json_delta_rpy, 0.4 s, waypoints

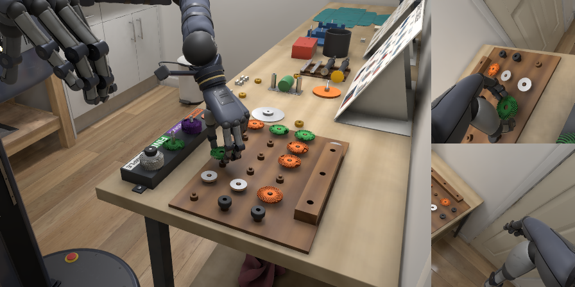R 440 -278 331, 0 0 -100, 100 0 0, 96, tips 15 -12 123, 21 106 124, 4 106 125, -13 107 122, -28 104 102. L 530 70 48, 0 0 -100, -76 64 0, 43, tips 15 -16 124, 23 -74 125, 7 -74 125, -10 -40 61, -21 -39 55. Base. Camera 703 -587 472, -24 83 -51, 96 27 -1

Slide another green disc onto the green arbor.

{"right": {"position": {"x": -0.1, "y": 0.1, "z": 0.0}, "rotation": {"roll": 0.0, "pitch": -0.1, "yaw": 0.0}}, "left": {"position": {"x": -40.5, "y": 4.7, "z": 47.0}, "rotation": {"roll": -0.3, "pitch": 0.4, "yaw": 1.3}, "grip": 0.29, "thumb": {"thumb_x": 0.6, "thumb_y": -8.4, "thumb_z": -1.3}, "index": {"index_x": 0.3, "index_y": 3.1, "index_z": -0.8}, "middle": {"middle_x": 0.0, "middle_y": 4.9, "middle_z": -1.1}, "ring": {"ring_x": 0.0, "ring_y": -0.5, "ring_z": -3.3}, "little": {"little_x": -0.1, "little_y": -1.3, "little_z": -3.0}}, "base": {"forward": 0.1, "left": 0.0, "turn_left": 0.0}}
